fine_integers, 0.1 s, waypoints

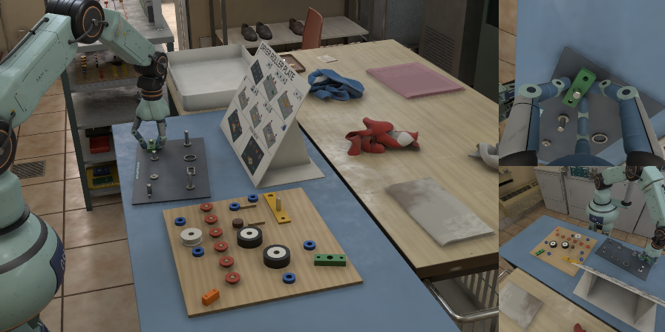R 373 493 880, -7 2 -100, 99 -14 -7, 29, tips 0 -28 147, 15 12 144, -16 12 144. Base. Camera 260 -1212 1685, 20 86 -47, 97 -25 -4
37308,49294,87970,-23208,-20192,567,2913,0,-2822,14676,1509,1236,14390,-1577,1225,14359,0,0,0

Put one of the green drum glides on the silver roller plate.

37302,49293,87997,-23208,-20192,567,4804,0,-3233,14681,2884,1645,14647,-2843,1634,14615,-7,-2,2
